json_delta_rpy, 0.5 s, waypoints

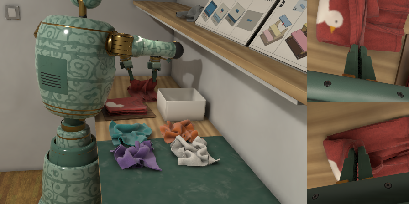R 551 -180 94, 0 0 -100, -77 -64 0, 4. L 450 -78 113, 19 -23 -95, -77 -64 -1, 3. Base. Camera -1251 -1095 693, 84 42 -35, 47 -88 5

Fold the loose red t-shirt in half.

{"right": {"position": {"x": -10.1, "y": -11.4, "z": -4.7}, "rotation": {"roll": 1.2, "pitch": -1.7, "yaw": 0.1}, "grip": 0.05}, "left": {"position": {"x": -14.5, "y": -14.0, "z": -5.6}, "rotation": {"roll": 1.4, "pitch": -1.4, "yaw": -0.1}}, "base": {"forward": 0.3, "left": 0.2, "turn_left": 0.0}}
